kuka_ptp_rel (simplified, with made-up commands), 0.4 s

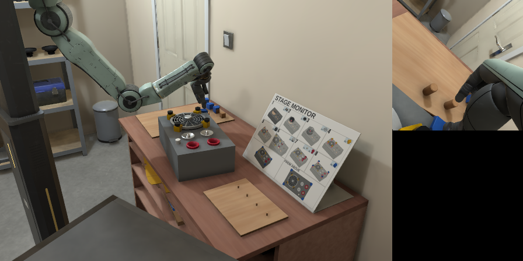R joints 32 31 89 41 -108 -86, 630 -194 153, 20 -9 -98, 40 92 0, 26, tips 20 25 149, 20 87 150, 8 52 89, -14 49 79. Torso joints 714. Base. Camera -373 -1303 747, 59 68 -45, 75 -66 -2

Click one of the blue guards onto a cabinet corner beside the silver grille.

PTP_REL {A1 -0.17, A2 -1.02, A3 -1.54, A4 -0.50, A5 1.58, A6 -1.25}
GRIP(25.9)
